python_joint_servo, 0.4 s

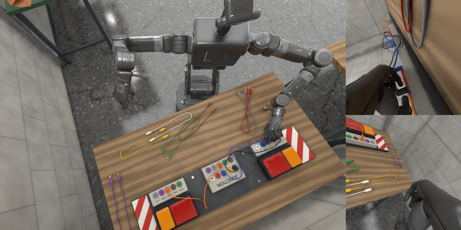R joints 143 87 -98 111 -102 95 -137, 421 -469 1042, 0 1 -100, 92 -39 0, 15, tips 17 26 106, 17 68 108, 6 43 74, -10 40 67, -22 39 60. L joints 85 77 -92 121 -7 -33 18, 577 326 887, 84 42 -33, -47 88 -7, 12, tips 17 -28 107, 17 -66 108, 6 -43 74, -10 -40 66, -22 -39 59. Torso joints 182. Base. Camera 728 -210 1781, -31 -5 -95, -3 100 -4
right.servo_j([2.491, 1.519, -1.717, 1.945, -1.774, 1.665, -2.398])
right.gripper.move(0.015)
right.move_thumb(0.017, 0.026, 0.106)
right.move_index(0.017, 0.068, 0.108)
right.move_middle(0.006, 0.043, 0.074)
right.move_ring(-0.010, 0.040, 0.067)
right.move_little(-0.022, 0.039, 0.060)
left.servo_j([1.480, 1.341, -1.613, 2.117, -0.121, -0.583, 0.315])
left.gripper.move(0.012)
left.move_thumb(0.017, -0.028, 0.107)
left.move_index(0.017, -0.066, 0.108)
left.move_middle(0.006, -0.043, 0.074)
left.move_ring(-0.010, -0.040, 0.066)
left.move_little(-0.022, -0.039, 0.059)
torso.move(0.182)
base.move(0.000, 0.000, 0.000)

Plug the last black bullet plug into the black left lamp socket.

right.servo_j([2.491, 1.519, -1.717, 1.946, -1.775, 1.664, -2.398])
right.move_index(0.017, 0.068, 0.107)
right.move_little(-0.021, 0.039, 0.059)
left.servo_j([1.646, 1.340, -1.664, 2.111, 0.289, -0.582, 0.015])
left.gripper.move(0.011)
left.move_index(0.017, -0.066, 0.107)
left.move_middle(0.006, -0.044, 0.074)
left.move_ring(-0.010, -0.041, 0.065)
left.move_little(-0.021, -0.039, 0.059)
